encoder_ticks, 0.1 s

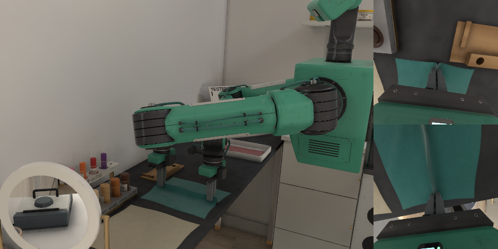R joints 76 -4 -102 99 -106 82 -72, 382 154 23, 1 0 -100, -5 -100 0, 3. L joints 82 34 -102 97 81 -74 61, 584 144 23, 0 -1 -100, -6 -100 1, 3. Torso joints 608. Base. Camera -44 1164 567, 45 -86 -26, -88 -47 3
2917,2007,893,3179,842,2982,1233,3,2978,2435,891,3147,2970,1203,2744,3,608,0,0,2048

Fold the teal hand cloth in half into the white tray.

2935,2008,911,3194,861,2998,1238,5,2995,2441,904,3159,2985,1182,2745,4,608,0,0,2048
